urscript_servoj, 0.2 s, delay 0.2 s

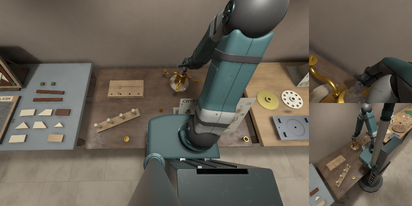R joints 6 27 133 -13 5, 503 -27 182, -6 6 -100, 98 -17 -7, 33, tips 15 20 124, 24 68 125, 6 68 125. Torso joints 708. Base. Head 0 69. Camera -4 173 873, 36 0 -93, 0 -100 0
servoj([0.1023, 0.4669, 2.3241, -0.2256, 0.0852])
rq_move(168)
set_thumb([0.015, 0.020, 0.124])
set_index([0.024, 0.068, 0.125])
set_middle([0.006, 0.068, 0.125])
set_torso([0.708])
set_base([0.000, 0.000, 0.0000])
set_head([-0.0004, 1.1998])

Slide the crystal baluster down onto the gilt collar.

servoj([0.1021, 0.4657, 2.3246, -0.2249, 0.0854])
rq_move(139)
set_thumb([0.015, 0.012, 0.125])
set_index([0.024, 0.077, 0.126])
set_middle([0.006, 0.076, 0.125])
set_base([0.000, 0.000, -0.0003])
set_head([-0.0004, 1.1980])
